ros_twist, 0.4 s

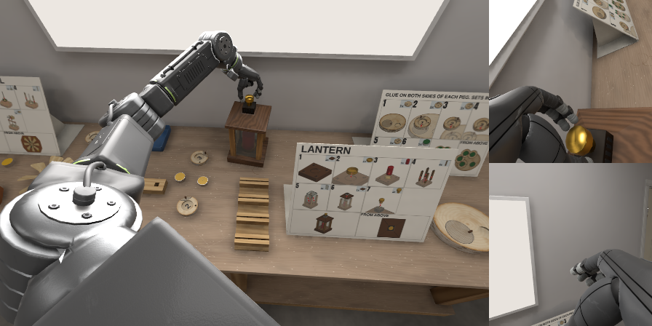R 509 -215 745, 37 69 -62, 92 -19 33, 81, tips 13 -10 103, 18 89 104, 3 89 105, -11 90 102, -24 88 86. L 620 433 266, -1 -1 -100, -93 37 0, 41, tips 13 -12 105, 20 -66 106, 5 -66 105, -8 -34 55, -19 -34 49. Base. Head 39 51. Camera 114 48 706, 49 39 -78, 62 -78 0

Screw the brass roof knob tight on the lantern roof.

right_twist: {linear: {x: 0.000, y: 0.000, z: 0.000}, angular: {x: 0.00, y: 0.00, z: 0.00}}
right_gripper: {position: 0.081}
right_thumb: {thumb_x: 0.000, thumb_y: 0.000, thumb_z: 0.000}
right_index: {index_x: 0.000, index_y: 0.000, index_z: 0.000}
right_middle: {middle_x: 0.000, middle_y: 0.000, middle_z: 0.000}
right_ring: {ring_x: 0.000, ring_y: 0.000, ring_z: 0.000}
right_little: {little_x: 0.000, little_y: 0.000, little_z: 0.000}
left_twist: {linear: {x: -0.008, y: -0.002, z: 0.091}, angular: {x: 0.00, y: 0.00, z: 0.00}}
left_gripper: {position: 0.051}
left_thumb: {thumb_x: -0.003, thumb_y: 0.016, thumb_z: 0.001}
left_index: {index_x: 0.000, index_y: -0.019, index_z: 0.000}
left_middle: {middle_x: 0.000, middle_y: -0.018, middle_z: 0.000}
left_ring: {ring_x: 0.000, ring_y: 0.000, ring_z: 0.000}
left_little: {little_x: 0.002, little_y: 0.002, little_z: 0.002}
cmd_vel: {linear: {x: 0.000, y: 0.000}, angular: {z: 0.000}}
head: {pan: 0.00, tilt: 0.00}
